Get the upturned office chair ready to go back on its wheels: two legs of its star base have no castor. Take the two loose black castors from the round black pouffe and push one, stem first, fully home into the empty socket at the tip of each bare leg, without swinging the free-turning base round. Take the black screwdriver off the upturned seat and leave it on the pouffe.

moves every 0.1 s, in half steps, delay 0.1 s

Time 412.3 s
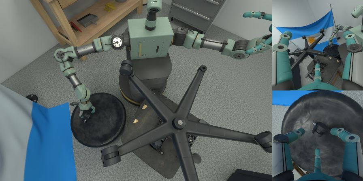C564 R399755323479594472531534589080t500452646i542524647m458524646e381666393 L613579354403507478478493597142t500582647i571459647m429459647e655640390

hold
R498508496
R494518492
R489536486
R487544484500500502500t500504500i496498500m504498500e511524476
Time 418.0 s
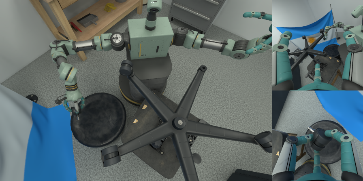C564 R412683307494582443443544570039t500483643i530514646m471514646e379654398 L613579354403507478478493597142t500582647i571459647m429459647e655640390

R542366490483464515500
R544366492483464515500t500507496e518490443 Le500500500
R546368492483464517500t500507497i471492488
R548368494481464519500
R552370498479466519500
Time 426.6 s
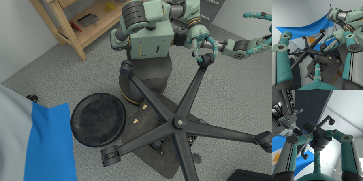C564 R576612347525536410511407465040t500482644i530515646m471514646e497581373 L613580354403507478478493597142t500582647i571459647m429459647e655639390

R494500498506502502500t500512494i458485475m539488478
R492504496512502504500t500515492i456483471m542486475
R492508494516500503500i455483471m542486474
R492512494516500503500i457485474
R494516492514500505500i458485475m543486474
R494518492512502506500m541487476
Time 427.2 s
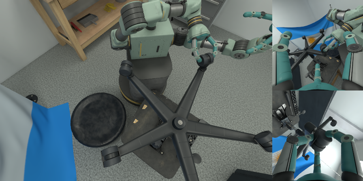C564 R576612347525543413512410459038t500484643i529515645m471514645e496582371 L613579355403507478478494597142t500582647i571459647m429459647e655639390

R494518490m541486476
Rt500519488i461480478m536479478
Rt500518488
hold
hold
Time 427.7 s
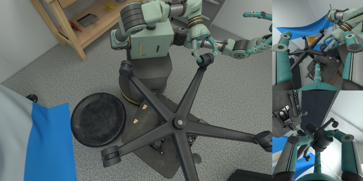C564 R576613347525546415513411456037t500486642i531515645m472516645e496582370 L613579355403507478478494597142t500582647i571459647m429459647e655639390

R496508494
R498500496
R498492498
R500488500
R498488502
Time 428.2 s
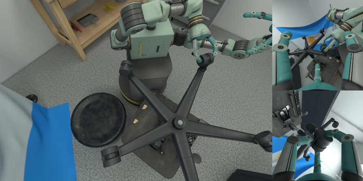C564 R576613347524547415514412455037t500485642i530514645m472514645e496582371 L613580354403507478478493597142t500582647i571459647m429459647e655639390

Rt500521487i462483479m536484479
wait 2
R498496502t500517490i470487486m528487486
R498498502t500506497i489495497m511496497
Rt500499500i501500500m499500500
R496498504t500498500i501501500m499501500
R493488514502500500500t500498500i502502500m498502500
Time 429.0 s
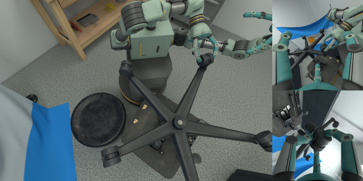C564 R576612347523548415514412454040t500481644i531512645m471512645e497582372 L613579355403507478478493597142t500582647i571459647m429459647e655639390

R489474528t500497500i502502500m497502500
R480458551506500496500t500481502i510509501m490509501
R471452565510502490500t500476503i513512501m486512501e481478527
R453452570517504481500t500478502i509510501m490509501e465480515
R434458565525506477500t500488501i502504500m497504500e448486498
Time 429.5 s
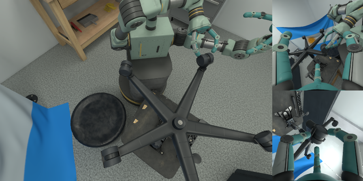C564 R574607354524550417512413452065t500465646i540520646m462519646e494578376 L613580355403507478478493597142t500582647i571459647m429459647e655639390

R412474551533508475500t500495500
R395490538537512475500
R381510525539514476500t500499500
R372524515539516476500
R370538505539518478500e401542430
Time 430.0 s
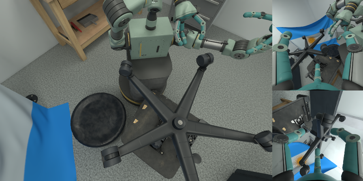C564 R553603366530564429491428431080t500453646i542524646m458524646e474578370 L613580354403507478478493597142t500582647i571459647m429459647e655639390

R372546497537520479500e403556424
R379556489535520477500
R389566480535522475500
R401578474533522475500
R415586467533520473500
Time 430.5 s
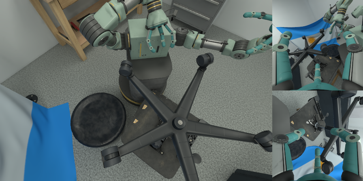C564 R529613364533575442472450418080t500453646i542524646m458524646e457589357 L613580354403507478478493597142t500582647i571459647m429459647e655639390

R431596463533518471500e431630417
R444604458533516469500e437648420
R460612454533514469500e445666426
R474618453531514469500
R490620450531516469500
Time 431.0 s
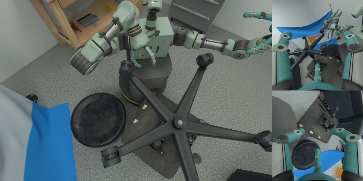C564 R515635356544579456452479415080t500453646i542524646m458524646e442617340 L613580354403507478478493597142t500582647i571459647m429459647e655639390

R506620450529518469500
R522616449529522471500
R534612447527526473500e496654490 Le500498498
R548602448525532477500
R556594450521536479500
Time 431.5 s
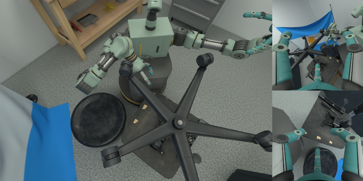C564 R517661345556576467439510421079t500453646i542524646m458524646e435653333 L613580354403507478478493597142t500582647i571459647m429459647e655639390

R564582455519538481500
R570574457517540483500
R574564457516542487500e566540487
R578560457516544489500e561518484
R578554457516544489500e565498485
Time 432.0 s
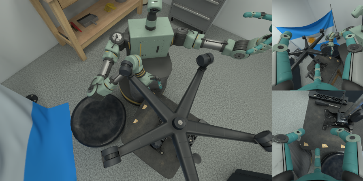C564 R533681334555574461421531447079t500453646i542524646m458524646e447671330 L613580354403507478478493597142t500582647i571459647m429459647e655639390

R580550459516544489500e563490484
R582546459516544489500e573488485
R584544459516542489500e578482487
R588542457518542489500e582480489
R590540454518542487500e584478493
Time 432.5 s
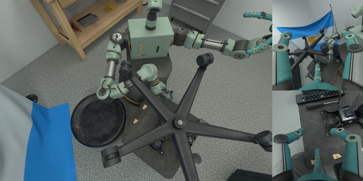C564 R549691325548575455412542476079t500453646i542524646m458524646e459670328 L613580354403507478478493597142t500582647i571459647m429459647e655639390

R594536450521540485500e584482497
R596534446523536485500e582488501
R588528439530532487500e574488503
R577522433534528489500e564480504
R563518431536528491500e564476506
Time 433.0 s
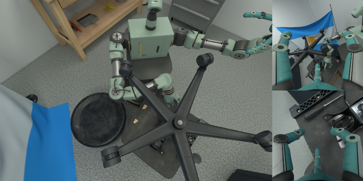C564 R570701313542580456415551512079t500453646i542524646m458524646e479665327 L613580354403507478478493597142t500582647i571459647m429459647e655639390

R558516436534530493500e568482509
R554514442532532495500e575490513
R548514448528532497500e577500517
R540514456524528497500
R533510465520524497500
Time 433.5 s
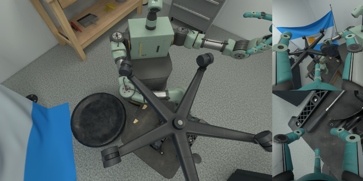C564 R582706301537587468422548541079t500453646i542524646m458524646e491663329 L613580354403507478478493597142t500582647i571459647m429459647e655640390

R525508475516518495500
R517506483510514498500
R510502492506508498500
hold
hold
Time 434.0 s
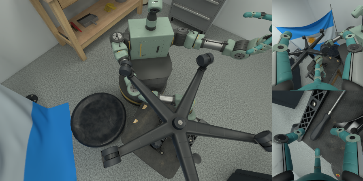C564 R587708295534590473430543556079t500453646i542524646m459524646e500663332 L613580354403507478478493597142t500582647i571459647m429459647e655639390

hold
R502508500498500500500t500504500i496498500m504498500
R506522500496500500500t500505500i495498500
R508536500t500505500m504498500
R508538498t500502500i497499500m503499500
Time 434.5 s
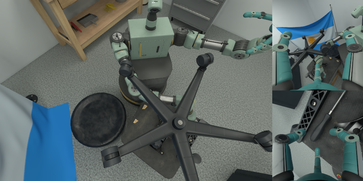C564 R588712295534590472430544556071t500457646i538522646m462522646e502665333 L613580354403507478478493597142t500582647i571459647m429459647e655639390

R506536498t500508499i490494499m510494499
R504528500t500503500i496498500m504498500
R500518500t500499500i500500501m499500500
Rt500496501i504502501m496502501
hold
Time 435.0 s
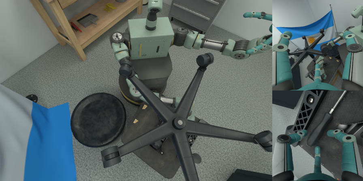C564 R590718294534590472430544556062t500460646i533519646m466519646e503669334 L613580354403507478478493597142t500582647i571459647m429459647e655639390

Rt500504500i497498500m503499500
Rt500505500i496498500m504498500
Rt500505500
Rt500505500i497499500m504499500
Rt500505499i494497499m505498499
Rt500511497i487493496m512493496
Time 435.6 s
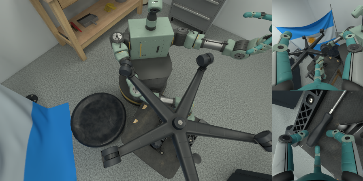C564 R589718294534590472430544556056t500463647i531517646m469517646e503669334 L613580354403507478478493597142t500582647i571459647m429459647e655639390

Rt500511497i486492496m513493496
R500500500t500514496i483490494m517490494
R502502500t500512496i487493495m514492495
R502506500t500511497i492494497m509492497
R502508500t500507498i499496500m501495500
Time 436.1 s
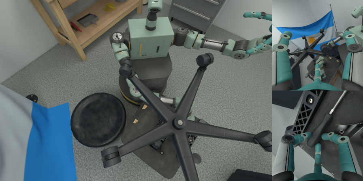C564 R590718294534590472430544556030t500472645i516511643m483513643e503669334 L613579354403507478478493597142t500582647i571459647m429459647e655639390

R502508498t500505499i505498502m496496501
Rt500507499i504497502m497495501
R500508500t500512496i497493498m504491497
R500506502t500516494i493490496m509489495
R502496506t500516494m509488495
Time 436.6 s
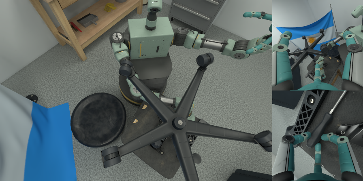C564 R590718294535589471430545556030t500472645i515511643m483512644e504669334 L613579355403507478478493597142t500582647i571459647m429459647e655639390

R506484512t500518494i493489496m509488495
R511474516t500517494m508487495
R509468516
R504474510i495488495m507487494
hold
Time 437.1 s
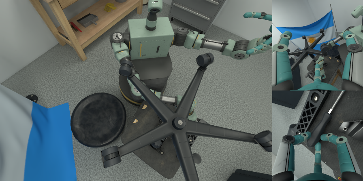C564 R592715296534590472430544556028t500471646i514510643m484511644e505667335 L613580354403507478478493597142t500582647i571459647m429459647e655639390

hold
R498496502i497489496m506486494
hold
R500494504
R509492514i498488497m505486495
R523488529
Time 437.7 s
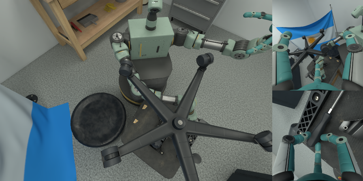C564 R592714296534590472430544556028t500471646i514510643m484511644e505666335 L613580354403507478478493597142t500582647i571459647m429459647e655639390

R538482551
R547478568t500518493i499488497m504486495e539478517
R550476594
R544476612
R527480631i501488497e524480511
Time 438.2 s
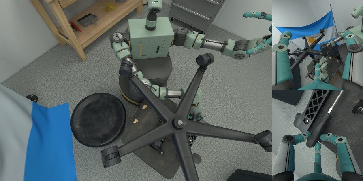C564 R601711309534590472430544556028t500471646i514510644m483511644e511663337 L613580354403507478478493597142t500582647i571459647m429459647e655639390

R505484636e510474504
R479492637e496478496
R455498630500502500500
R424498611
R399494588502504500500
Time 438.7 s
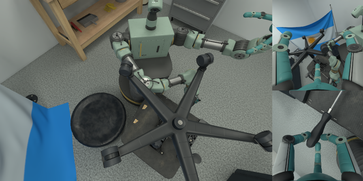C564 R598709340534589471431545556028t500471646i514509644m483511644e510658336 L613580354403507478478493597142t500582647i571459647m429459647e655639390

R376492557502506500500
R365490531502506502500
R360486507502508502500
R358484494502508502500
R359482481500508500500
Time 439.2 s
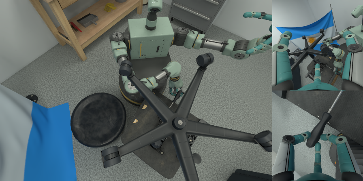C564 R573708347533590470433544559028t500471646i514509644m483511644e496655330 L613580354403507478478493597142t500582647i571459647m429459647e655639390

R359482473500508500500
R361482465500508502500
R362484461502508502500
R364486461500508502500
R364490463500508500500
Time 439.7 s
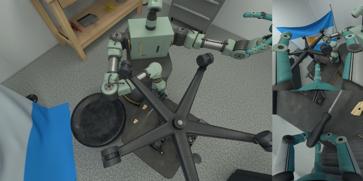C564 R541704340531590469437544564028t500471646i514509644m483511644e460653327 L613580354403507478478493597142t500582647i571459647m429459647e656639390

R363496465500508500500
R361502467500508500500
R361510471500508502500
R361516475500506502500t500519492m503486495
R363524479500506500500
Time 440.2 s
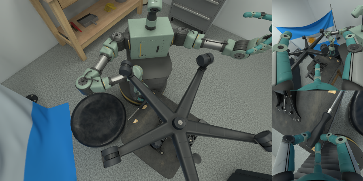C564 R511705333529590467440544567028t500471646i514509644m483511644e425655337 L613580354403507478478493597142t500582647i571459647m429459647e656639390

R365530483500506500500
R365538487500506500500
R368546491500506502500
R370556495500506500500
R374562499
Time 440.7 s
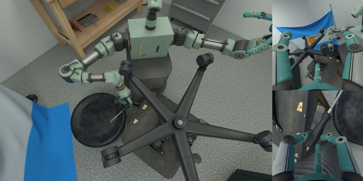C564 R485713330528590466443544569028t500471646i514509644m483511644e401660356 L613579354403507478478493597142t500582647i571459647m429459647e656640390

R378570503500504500500
R382574505
R386580506500504500500
R388584506
R394590504498504500500
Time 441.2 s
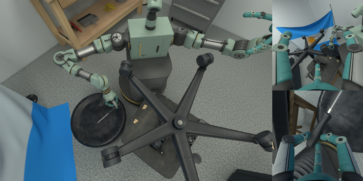C564 R459730330527590466445544571028t500471646i514509644m483511644e384662383 L613579354403507478478493597142t500582647i571459647m429459647e656639390

R398594502
R406600502
R412604501500502500500
R424610499500504500500
R436610496
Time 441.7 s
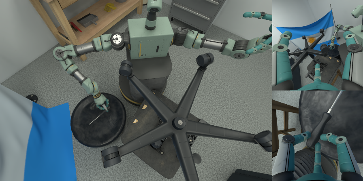C564 R438751330527590465446544572028t500471646i514509644m483511644e380662395 L613579354403507478478493597142t500582647i571459647m429459647e656639390

R454602494
R468588493
R482568495
R490548496
R496524498
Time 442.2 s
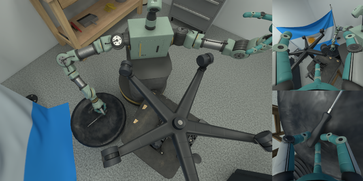C564 R429773329526590465447544573028t500471646i514509644m483511644e383670389 L613579354403507478478493597142t500582647i571459647m429459647e656639390

hold
hold
hold
R500496500500502500500
hold
hold
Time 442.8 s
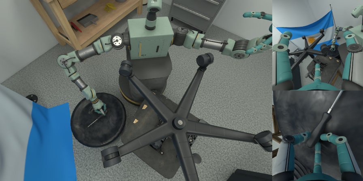C564 R429774329526590465447544573028t500471646i514509644m483511644e383671389 L613579354403507478478493597142t500582647i571459647m429459647e656639390

R500498502
R500502502
R500506502
R502508500
R502508500
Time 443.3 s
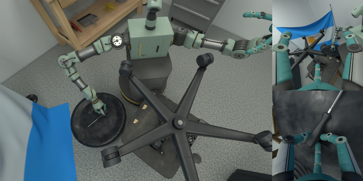C564 R429775328526590465448544573028t500471646i514509644m483511644e384672389 L613579354403507478478493597142t500582647i571459647m429459647e656639390

R502508500
R500508502
R500510502
R500510500
R500510500
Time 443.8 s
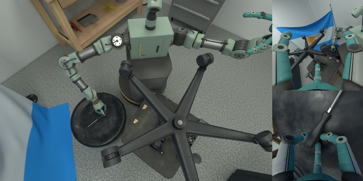C564 R429777328526590464447544573028t500470646i515509643m483510644e384674388 L613579354403507478478493597142t500582647i571459647m429459647e656639390

R500496502
Rt500521491i501490498m503488496
R500496502
hold
hold
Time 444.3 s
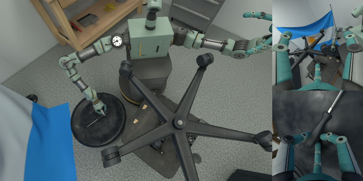C564 R429777328526590465447544573028t500470646i515509644m484510644e384674388 L613579354403507478478493597142t500582647i571459647m429459647e656640390

hold
Rt500516494i499494498m504492497
Rt500506498i500497499m501496499
Rt500499500i501500500m499500500
Rt500498500i502501500m498500500
Rt500497500i503502501m497501500
Rt500497500i505502501m496501500
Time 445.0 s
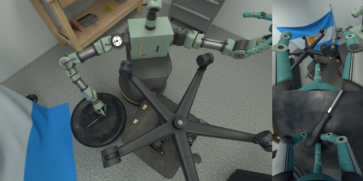C564 R429777328526590465447544573031t500468646i516509643m483512644e384673388 L613579354403507478478493597142t500582647i571459647m429459647e656639390

Rt500492500i513507502m488506502
Rt500494500i513507502m488506502
Rt500498500i511506502m490505502
Ri506504501m494503501
Rt500499500i506504501m494503501
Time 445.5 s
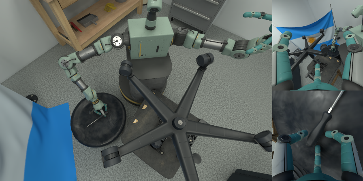C564 R429777328526590465447544573055t500462646i530517646m470518646e384673388 L613579354403507478478493597142t500582647i571459647m429459647e656639390

R498488502t500489500i513508500m488507500
R498476504t500487500i517510500m486508500
R496458506t500490500i516509500
R496442508i506503500m495503500
R501428514i499500500
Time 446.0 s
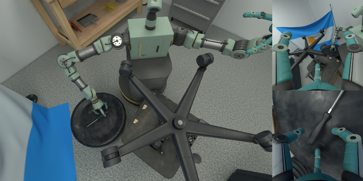C564 R429773329526590465447544573086t500450646i546527647m457525646e383671389 L613579354403507478478493597142t500582647i571459647m429459647e656639390

R507420522
R513414528i498499500
R517416531
R519422531
R517436529
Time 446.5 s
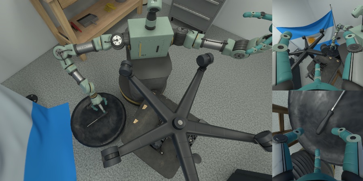C564 R431754334526590464447544573085t500450646i544526647m456525646e379661399 L613579354403507478478493597142t500582647i571459647m429459647e656639390

R513450522
R509464516
R506478510
hold
hold
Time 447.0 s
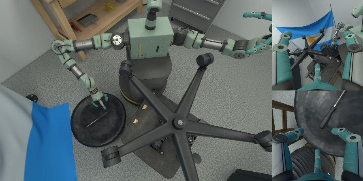C564 R433747338526590464447544573085t500450646i544526647m456525646e378657403 L613579354403507478478493597142t500582647i571459647m429459647e656640390

hold
hold
hold
R502500500
hold
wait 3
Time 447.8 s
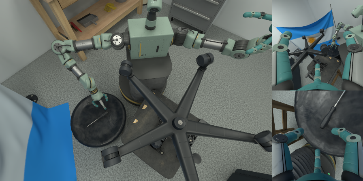C564 R433748338526590465448544573085t500450646i544526647m456525646e378657403 L613579354403507478478493597142t500582647i571459647m429459647e656639390

hold
hold
hold
hold
hold
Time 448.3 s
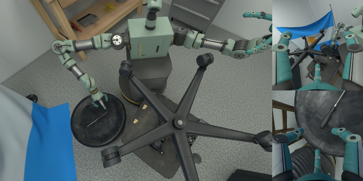C564 R433748338526590465447544573085t500450646i544526647m456525646e378657403 L613579354403507478478493597142t500582647i571459647m429459647e656639390

hold
hold
hold
hold
hold
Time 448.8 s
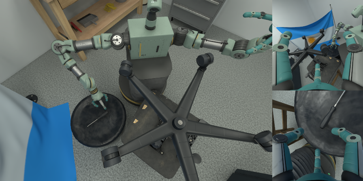C564 R433748338526590465447544573085t500450646i544526647m456525646e378657403 L613579354403507478478493597142t500582647i571459647m429459647e656639390

done
